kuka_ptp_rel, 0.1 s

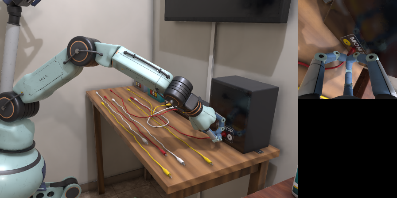R joints 44 38 66 56 40 -9, 629 -442 35, 68 -7 -73, 25 -91 33, 0, tips 0 -9 133, 3 3 130, -7 9 134. Torso joints 24. Base. Camera 44 -1046 436, 42 85 -31, 90 -44 1

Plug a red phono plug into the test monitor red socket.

PTP_REL {A1 0.16, A2 -0.27, A3 0.51, A4 0.34, A5 -0.01, A6 -0.47}
GRIP(8.3)
SET_thumb({thumb_x 0.0, thumb_y -10.5, thumb_z 10.0})
SET_index({index_x 8.8, index_y 5.5, index_z 13.0})
SET_middle({middle_x -11.2, middle_y 8.9, middle_z 17.0})
